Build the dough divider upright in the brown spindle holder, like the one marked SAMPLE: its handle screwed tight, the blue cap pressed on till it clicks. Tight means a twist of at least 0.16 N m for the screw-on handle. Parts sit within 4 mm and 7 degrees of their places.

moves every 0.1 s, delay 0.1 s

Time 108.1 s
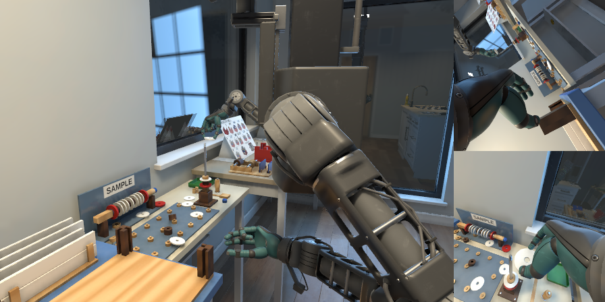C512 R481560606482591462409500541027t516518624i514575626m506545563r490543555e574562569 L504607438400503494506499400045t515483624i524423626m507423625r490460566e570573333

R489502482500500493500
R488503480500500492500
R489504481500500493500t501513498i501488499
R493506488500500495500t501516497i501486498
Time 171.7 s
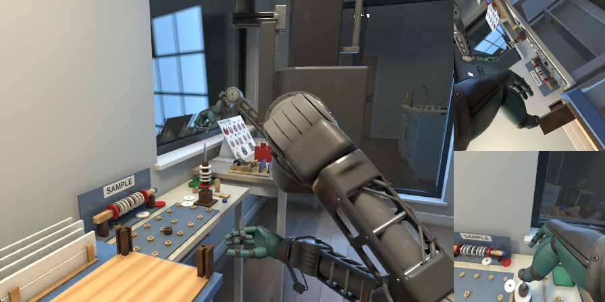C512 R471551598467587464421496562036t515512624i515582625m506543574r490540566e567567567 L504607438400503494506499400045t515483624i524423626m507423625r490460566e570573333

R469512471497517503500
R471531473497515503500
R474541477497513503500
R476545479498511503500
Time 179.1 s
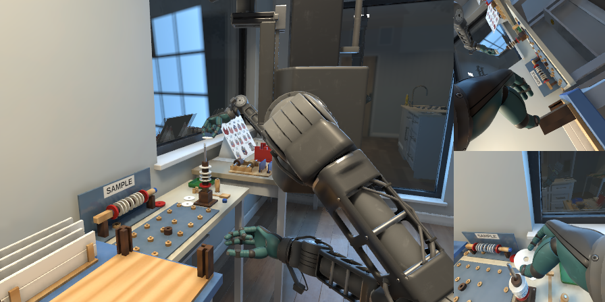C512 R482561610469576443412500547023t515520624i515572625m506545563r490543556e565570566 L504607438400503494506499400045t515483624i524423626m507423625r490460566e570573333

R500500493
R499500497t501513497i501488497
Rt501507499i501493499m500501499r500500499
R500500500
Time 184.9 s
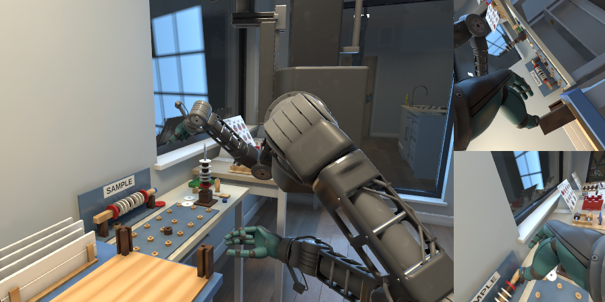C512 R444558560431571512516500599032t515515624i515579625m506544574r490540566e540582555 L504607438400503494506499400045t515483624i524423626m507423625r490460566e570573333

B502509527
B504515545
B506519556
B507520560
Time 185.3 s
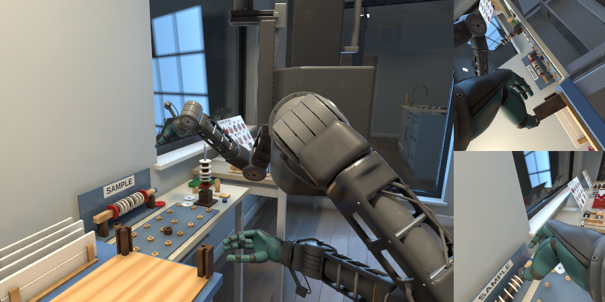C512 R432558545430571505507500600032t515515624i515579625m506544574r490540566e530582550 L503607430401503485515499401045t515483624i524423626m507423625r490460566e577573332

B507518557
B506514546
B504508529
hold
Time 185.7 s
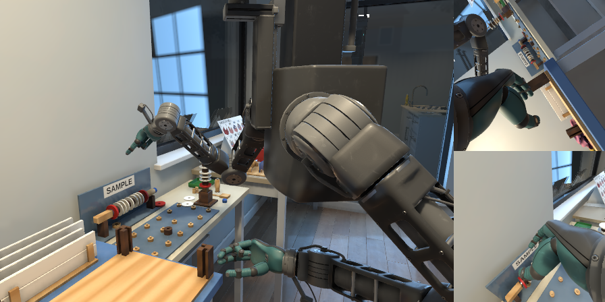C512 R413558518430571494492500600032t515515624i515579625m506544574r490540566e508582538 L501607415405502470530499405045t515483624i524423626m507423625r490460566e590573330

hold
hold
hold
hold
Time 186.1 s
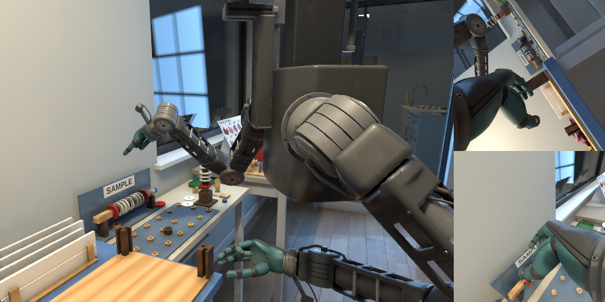C512 R413558518430571494491500600032t515515624i515579625m506544574r490540566e506582537 L501607415405503469531499405045t515483624i524423626m507423625r490460566e592573330

hold
hold
R500510500500504501500t500502500i500499500
R499521499500508502500t501508499i501493499m500500499r500500499
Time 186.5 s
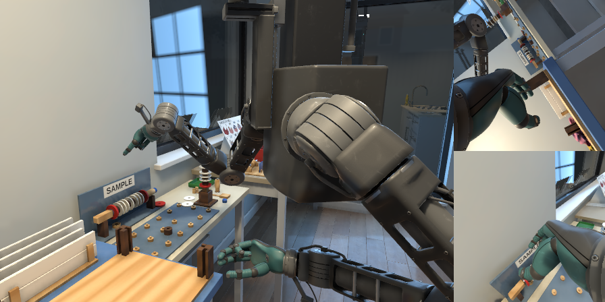C512 R413558518430571494491500600032t515515624i515579625m506544574r490540566e506582537 L501607415405503469531499405045t515483624i524423626m507423625r490460566e592573330

R499534498501512502500t500503500i500497500m499500500r500500501
R499542499501515502500t500508499i500493499m500500499r500500499e509511488
R499545499501517503500t499498501i499501501m500500501r500500501e507511486
R499546499500518504500i500501500e507516475
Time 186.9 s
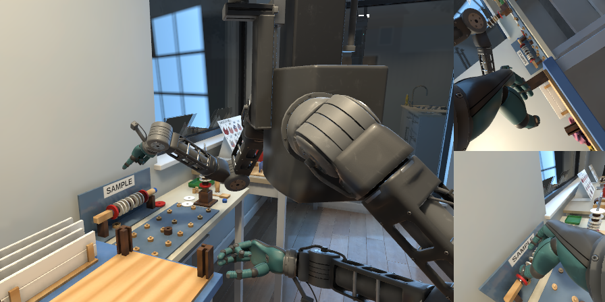C512 R412573518428569509511499599022t515521624i515573625m506543573r490540566e509586533 L501607415405503469531499405045t515483624i524423626m507423625r490460566e592573330

R498546498500518504500m500500501e510524458
R498546497501517503500t500499500e511525448
R498547498501517503500e506517456
R497546500501517503500e499509468
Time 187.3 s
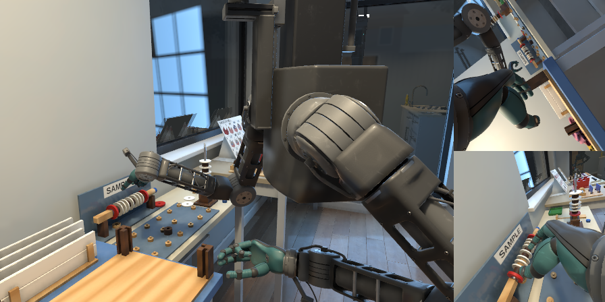C512 R411593518429565528536499593026t515518625i515575625m506543574r490540566e513595517 L501607415405503469531499405045t515483624i524423626m507423625r490460566e592573331

R494544502501516503500e493504476
R492543502500514502500e490502480
R490542503500508501500e491500486
R488539505e493499493
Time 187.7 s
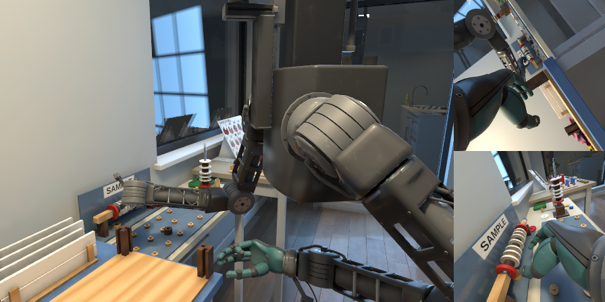C512 R409612519435562544556500583026t515518624i515575625m506543574r490540566e511597505 L501607415405503469531499405045t515483624i524423626m507423625r490460566e592573331

R488532506
R490523504
R494512502
hold
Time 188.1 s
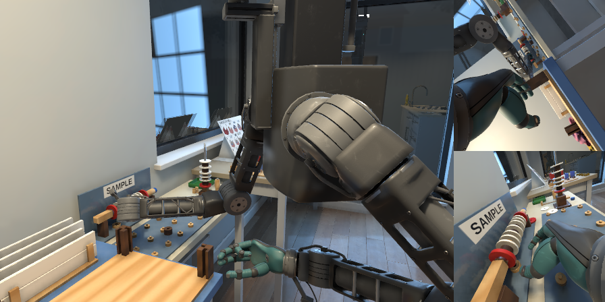C512 R404625521435562545557500582026t515518624i515575625m506543574r490540566e507597503 L501607415405503469531499405045t515483624i524423626m507423625r490460566e592573330

hold
hold
R494506504500501500500
R487513508500501501500
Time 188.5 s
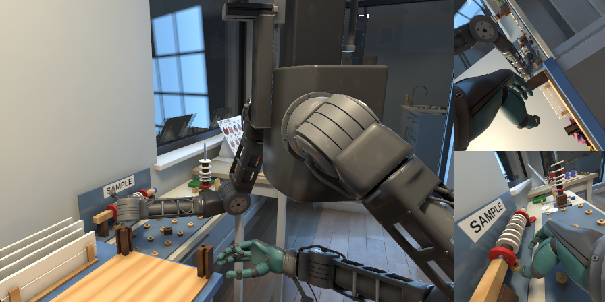C512 R404625521435562544556500583026t515518624i515575625m506543574r490540566e507597503 L501607415405503469531499405045t515483624i524423626m507423625r490460566e592573330

R483516511500501501500
R483516511
R485513510500501500500
R487510508
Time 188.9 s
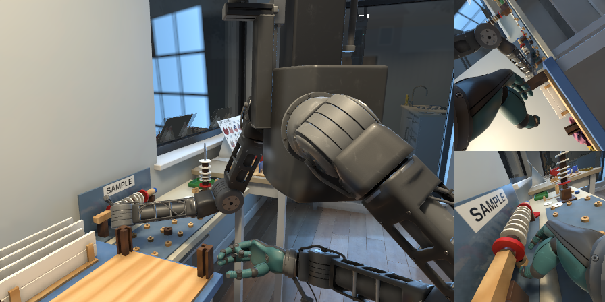C512 R397632526435561546558500582026t515518624i515575625m506543574r490540566e501595502 L501607415405503469531499405045t515483624i524423626m507423625r490460566e592573330

R490507507
R493505505
R497503503
hold
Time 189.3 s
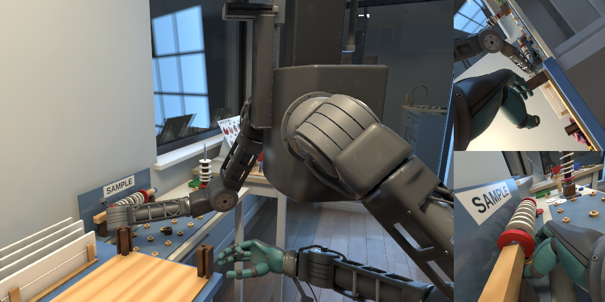C512 R393635529436561546558500581026t515518624i515575625m506543574r490540566e496593501 L501607415405503469531499405045t515483624i524423626m507423625r490460566e592573330

hold
R500500500
Rt501505500i500496500
hold
Rt500505500
Rt500504500i500496500
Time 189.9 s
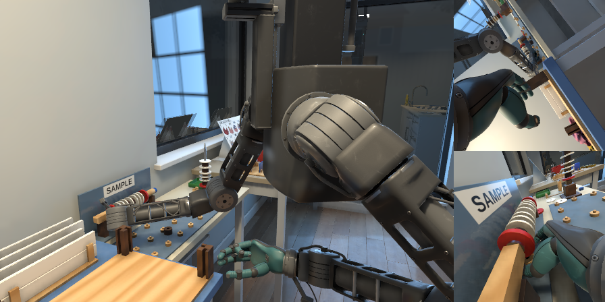C512 R393635529436561546558500581021t515521624i515573625m506543574r490540566e496593501 L501607415405503469531499405045t515483624i524423626m507423625r490460566e592573330

Rt500504500
Rt500504500i500496500
Rt500505500i500496500
Rt500503499r500500499
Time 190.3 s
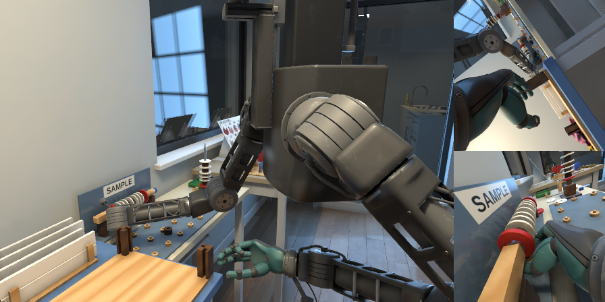C512 R393635529436561546558500581016t515526625i515570625m506543574r490540566e496593501 L501607415405503469531499405045t515483624i524423626m507423625r490460566e592573330

Rt501509498i501491498m500500497r500500497
Rt501515496i502485496
R501499499t501515496m500500497r500500497
R505495496t501516496i502484496m500500497r500500497
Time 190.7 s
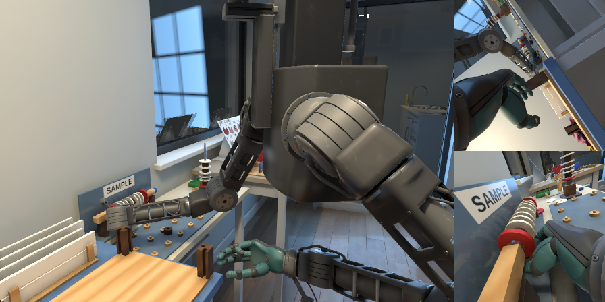C512 R393635529436561546558500581014t515527624i516568625m506544572r490540564e496593501 L501607415405503469531499405045t515483624i524423626m507423625r490460566e592573330

R511490492m500500497r500500497
R517485489m500500497r500500497
R521481487m500500497r500500497
R524473489501498500500e522507510
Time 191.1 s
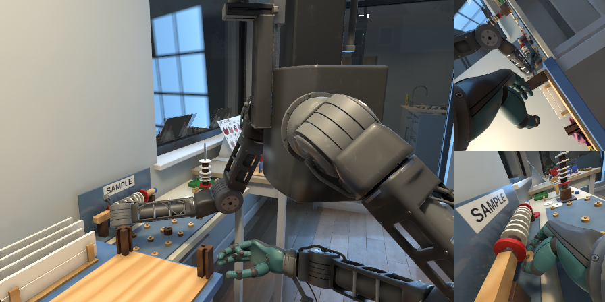C512 R398630525436561546558500581014t515527624i516568625m506544568r490540560e501595501 L501607415405503469531499405045t515483624i524423626m507423625r490460566e592573330

R525466495500496500500m500500497r500501498e526506514
R523463512500491498500e533506516
R519462527500486497500m500500497r500501498e536502525
R517461535500483496500e535496538
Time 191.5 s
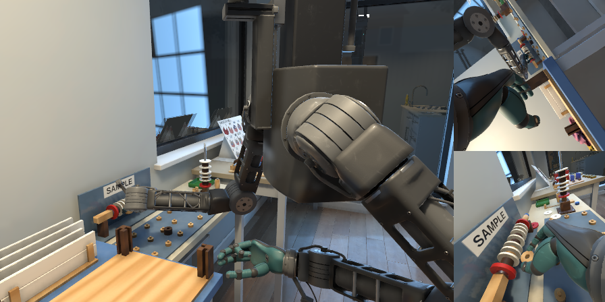C512 R408616526433563539550500587014t515527624i516568625m506544565r490541558e513598506 L501607415405503469531499405045t515483624i524423626m507423625r490460566e592573330

R516460538500482496500e533490544
R516461538501482496500m500501499r500502499e531485544
R516461537500483497500e530481543
R515461537500483497500
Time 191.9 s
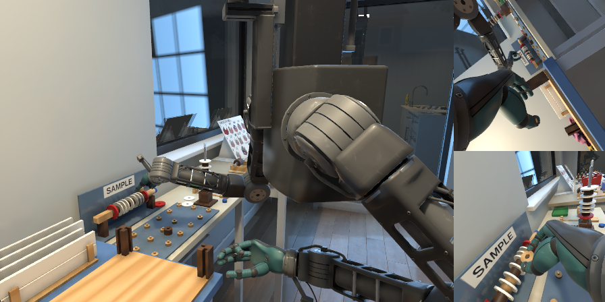C512 R416599541428567520525497597014t515527624i516568625m506544563r490543556e528594523 L501607415405503469531499405045t515483624i524423626m507423625r490460566e592573330

R515461537500482496500
R515461537500483496500
R515461537500483496500e525475528
R515461537500482496500e523474526
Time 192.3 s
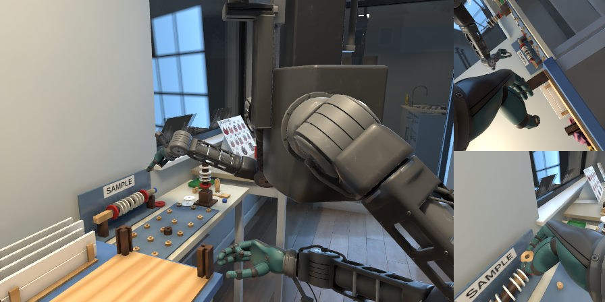C512 R423582556429571502499497600014t515527624i516568625m506545563r490543556e540584538 L501607415405503469531499405045t515483624i524423626m507423625r490460566e592573330

R516461538500482497500e520476521
R518464537499483496500
R521467536499483496500
R525472536499482497500
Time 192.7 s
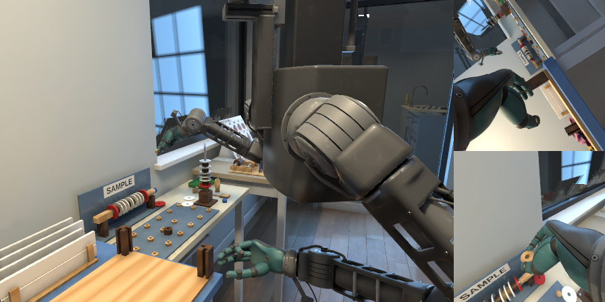C512 R431566572436575483473499596014t515527624i516568625m506545563r490543556e549574547 L501607415405503469531499405045t515483624i524423626m507423625r490460566e592573330

R530476535499483499500
R536482534498485502500
R541488532496486504500
R545494530496486505500
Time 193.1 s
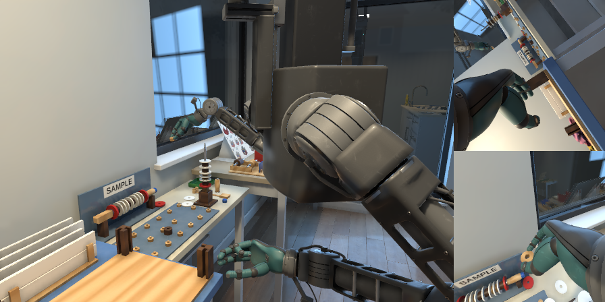C512 R446557586442574467451500587014t515527624i516568625m506545563r490543556e555570548 L501607415405503469531499405045t515483624i524423626m507423625r490460566e592573330

R547497529496487505500e513502492
R548500528496488505500
R547502527496488505500
R544506525496488504500
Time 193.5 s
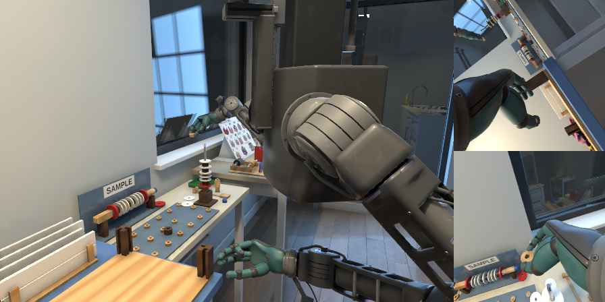C512 R467556597444567451435501576014t515527624i516568625m506545563r490543556e560571545 L501607415405503469531499405045t515483624i524423626m507423625r490460566e592573330

R540510523497488504500
R532513518498490503500
R522513513498493502500
R511508507t502516496
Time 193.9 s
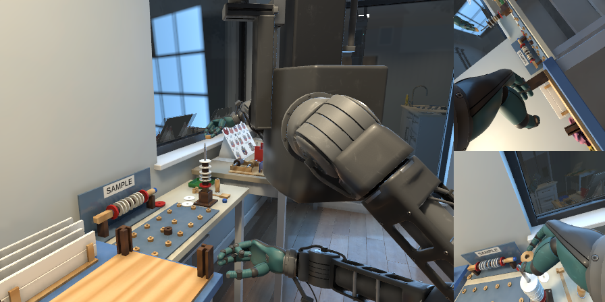C512 R483560605448561440424499565014t515527624i516568625m506545563r490543556e560570545 L501607415405503469531499405045t515483624i524423626m507423625r490460566e592573330

R503503502
hold
hold
R494500492
R488500483
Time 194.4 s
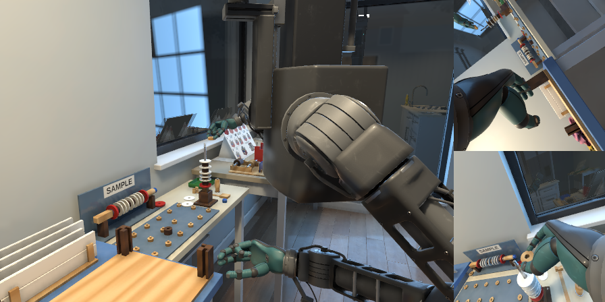C512 R485561606449561439423500564014t515527624i516568625m506545563r490543556e560570546 L501607415405503469531499405045t515483624i524423626m507423625r490460566e592573330

R485501479501500500500
R487502480
R491504487
R496507495
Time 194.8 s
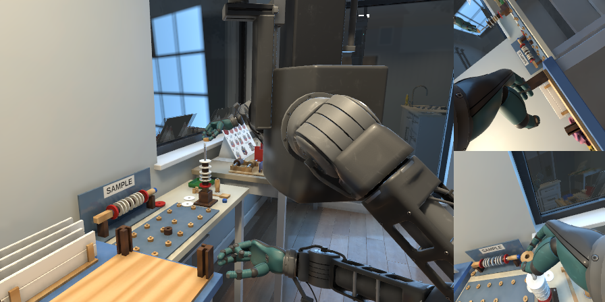C512 R479562598449562440423499564014t515527624i516568625m506545563r490543556e561573542 L501607415405503469531499405045t515483624i524423626m507423625r490460566e592573330

R499510499
R500514500
R500521500
R500527500
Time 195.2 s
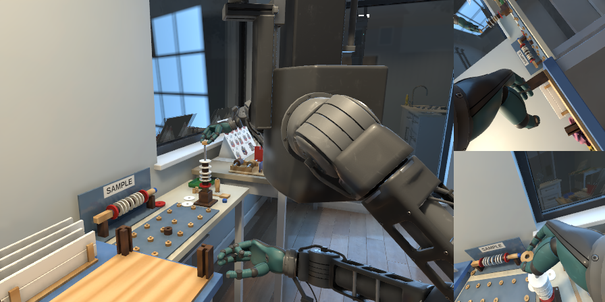C512 R478566597449562440423499564014t515527624i516568625m506545563r490543556e561575540 L501607415405503469531499405045t515483624i524423626m507423625r490460566e592573330

R500533500
R500535500
R500527500
R500516500
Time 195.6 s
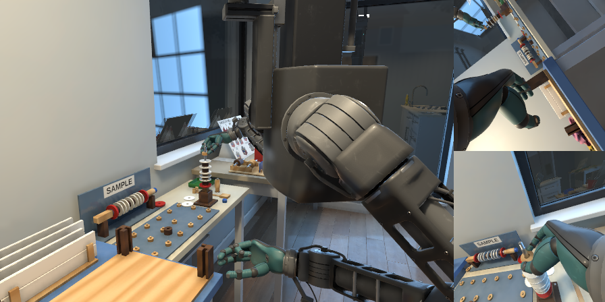C512 R478579597449561439423499564014t515527624i516568625m506545563r490543556e560579536 L501607415405503469531499405045t515483624i524423626m507423625r490460566e592573330

R500507500
hold
R501500500500500499500
hold
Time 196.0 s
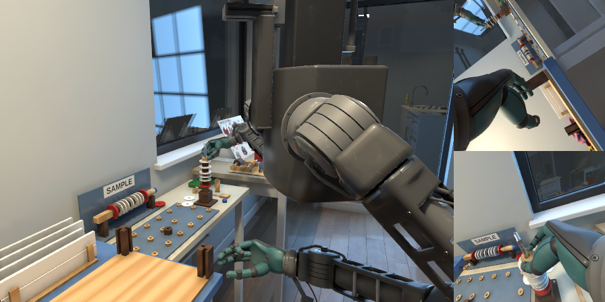C512 R478584597449561440423499564014t515527624i516568625m506545563r490543556e560580535 L501607415405503469531499405045t515483624i524423626m507423625r490460566e592573330

hold
Rt502512497i501488497
Rt500504499i500496499
Rt500499500i500501500
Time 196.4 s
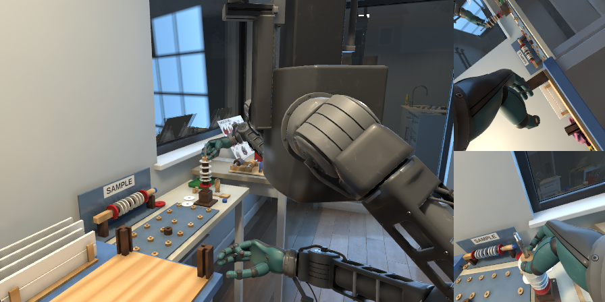C512 R478584597450562439423500564014t516527624i516568625m506545563r490543556e560580535 L501607415405503469531499405045t515483624i524423626m507423625r490460566e592573330

R500499501t499497500i500503500
R504491506t500495500i501505500
R509486513t500484500i501515500m500499505r500498504
R513494526502498499500t500487500i500511500m500498507r500497506
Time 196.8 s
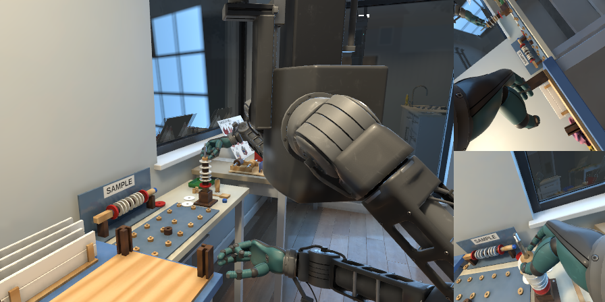C512 R479582597450562439423500564019t515524625i515571625m506545563r490543556e560580536 L501607415405503469531499405045t515483624i524423626m507423625r490460566e592573330

R513509536504497498500m500499509r500497507
R504527534505495497500t499498500i499500500m500500506r500499506
R494541527506494496500m500501504r500500504
R484547519507494496500
